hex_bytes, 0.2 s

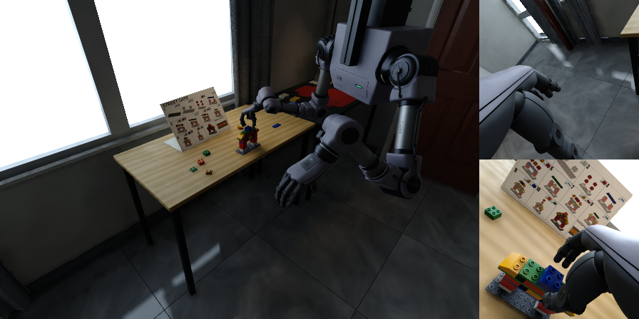R 41 639 1317, 0 100 0, -77 0 64, 50, tips 15 14 124, 23 79 125, 5 79 125, -11 40 66, -27 38 59. L 163 501 572, 0 100 0, 96 0 28, 96, tips 15 12 123, 26 -105 124, 5 -106 125, -16 -106 122, -40 -102 103. Base. Camera 789, -1 55 83, 100 1 0

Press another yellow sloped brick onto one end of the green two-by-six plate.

78389A6808008038476A4800800800800800800800800800800800800800800800800800800800800800000800800800800800800800800800800800800800800800800800800
